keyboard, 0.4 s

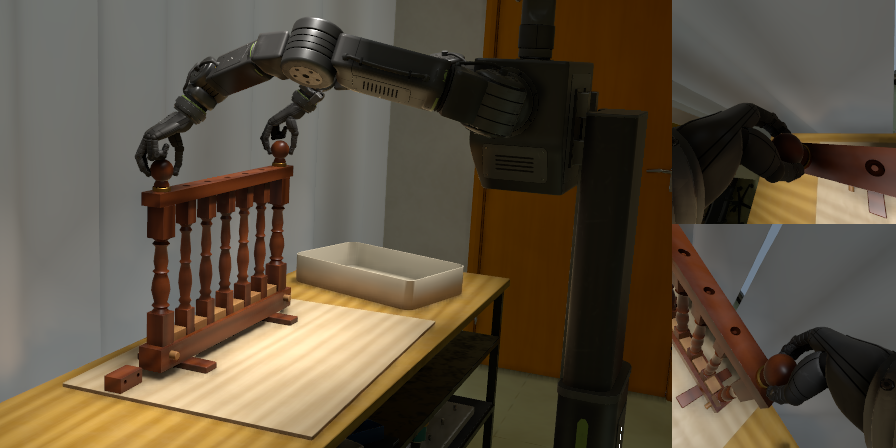R -124 239 2173, 2 100 0, -100 2 6, 36, tips 12 15 104, 20 64 105, 6 64 105, -8 34 54, -18 33 49. L -328 239 1721, 0 100 -1, 96 0 28, 38, tips 14 -12 105, 20 -62 106, 6 -63 105, -8 -34 55, -18 -33 50. Base. Camera 658, 1 19 98, 100 -4 0

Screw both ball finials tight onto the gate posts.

R> s1 e48 x17 thumb 1 9 -4 index -1 -7 -2 middle -1 -7 -3 ring 0 0 -1 little 1 0 -1 L> f1 s2 e48 x19 thumb 1 -19 -6 index -1 12 -3 middle 0 12 -4 ring 0 0 -3 little 1 0 -3
